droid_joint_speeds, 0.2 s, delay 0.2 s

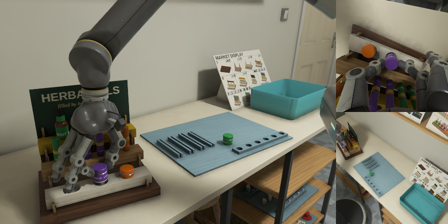R joints 5 51 22 89 -35 50 -53, 666 115 109, 2 3 -100, 42 91 4, 31, tips 0 -29 176, 30 97 176, 0 25 178, -30 100 174. Torso joints 818. Base. Camera 297 629 475, 32 -89 -34, -94 -34 0

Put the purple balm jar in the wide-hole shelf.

[0.00, 0.05, -0.01, -0.02, 0.00, -0.03, 0.01, 0.89, 0.000, 0.000, 0.000, 0.000, 0.000, 0.000, 0.000, 0.000, 0.000, 0.000, 0.000, 0.000, 0.000, 0.000, 0.000, 0.00]
